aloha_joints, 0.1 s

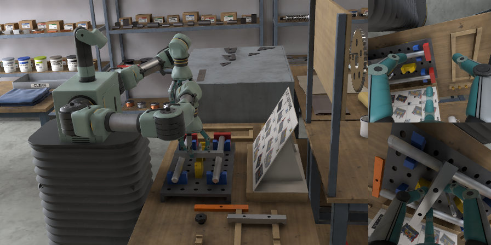R joints 93 19 -87 111 -126 117 145, 422 -42 133, 0 -5 -100, 5 100 -5, 51, tips 0 -11 148, 28 22 146, -47 26 146. L joints 100 55 -68 128 -120 141 133, 352 252 260, 0 0 -100, -34 94 0, 103, tips 0 60 147, 52 -30 146, -51 -30 147. Torso joints 276. Base. Camera 675 -1622 867, -16 92 -35, 99 15 -7
[1.748, 0.955, -1.186, 2.228, -2.103, 2.463, 2.330, 0.73, 0.000, 0.060, 0.147, 0.052, -0.030, 0.146, -0.051, -0.030, 0.147, 1.615, 0.336, -1.527, 1.929, -2.198, 2.044, 2.533, 0.36, 0.000, -0.011, 0.148, 0.028, 0.022, 0.146, -0.047, 0.026, 0.146, 0.276, 0.000, 0.000, 0.000]

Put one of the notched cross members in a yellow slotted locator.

[1.748, 0.955, -1.186, 2.228, -2.103, 2.463, 2.330, 0.73, 0.000, 0.059, 0.147, 0.051, -0.030, 0.146, -0.051, -0.031, 0.147, 1.609, 0.337, -1.530, 1.935, -2.205, 2.039, 2.539, 0.25, 0.000, 0.008, 0.137, 0.026, 0.006, 0.144, -0.044, 0.014, 0.145, 0.277, 0.000, 0.000, 0.000]
